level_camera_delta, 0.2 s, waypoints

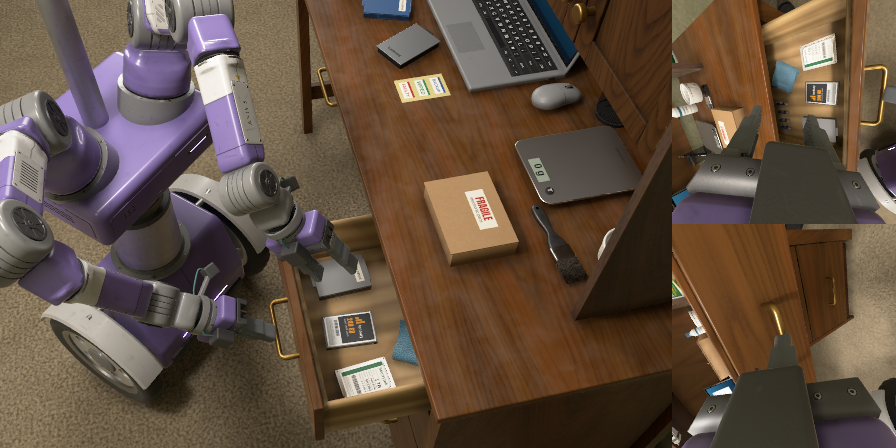R -123 1230 645, 81 58 6, -58 81 -5, 0. L -2 1047 670, 56 82 -9, -81 57 13, 59. Camera 1300, 0 81 59, 100 0 0

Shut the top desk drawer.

R549501513500500499500 L502500500500500500501
